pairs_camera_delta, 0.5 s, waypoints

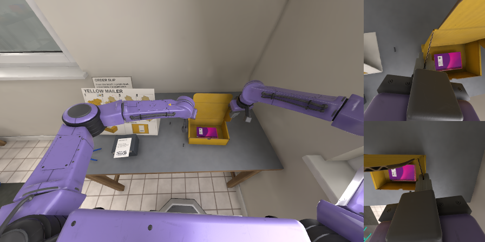R 279 -35 672, -2 40 92, 99 -12 8, 2. L 40 -33 702, 15 10 98, 95 25 -17, 8. Base. Camera 695, 0 -62 -79

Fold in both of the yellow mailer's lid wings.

R: position x=-15 y=+10 z=-3 rotation rx=+3.3 ry=+7.7 rz=+11.4 grip=-2 | L: position x=+12 y=+19 z=+3 rotation rx=+10.3 ry=-5.8 rz=-12.9 grip=-5 | base forward=+0 left=+0 turn_left=+0.0
